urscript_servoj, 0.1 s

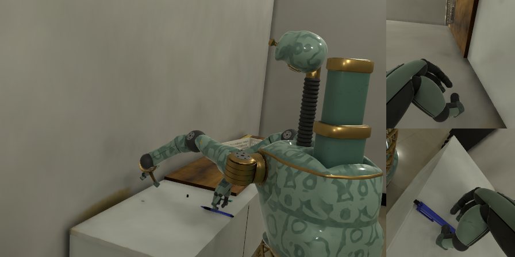R joints 103 -13 37 59 6 -47 -104, 377 92 17, 8 4 -100, -50 87 0, 13, tips 14 21 91, 14 58 91, 5 37 62. L joints 101 9 -39 58 -51 54 22, 600 323 80, 63 24 -74, -62 73 -29, 6, tips 15 -26 90, 15 -53 91, 5 -36 63. Torso joints 257. Camera -885 699 588, 92 -35 -19, -34 -94 8
servoj([1.8019, -0.2243, 0.6386, 1.0339, 0.1101, -0.8174, -1.8219]) # right
rq_move(213) # right
set_thumb([0.014, 0.021, 0.091]) # right
set_index([0.014, 0.058, 0.091]) # right
set_middle([0.005, 0.037, 0.062]) # right
servoj([1.7624, 0.1493, -0.6789, 1.0074, -0.8958, 0.9505, 0.3869]) # left
rq_move(235) # left
set_thumb([0.015, -0.026, 0.090]) # left
set_index([0.015, -0.053, 0.091]) # left
set_middle([0.005, -0.036, 0.063]) # left
set_torso([0.257])

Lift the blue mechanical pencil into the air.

servoj([1.7330, -0.2481, 0.6206, 0.9507, 0.1012, -0.8541, -1.8222]) # right
rq_move(214) # right
servoj([1.7618, 0.1493, -0.6786, 1.0074, -0.8950, 0.9507, 0.3859]) # left
rq_move(234) # left
set_middle([0.005, -0.036, 0.062]) # left
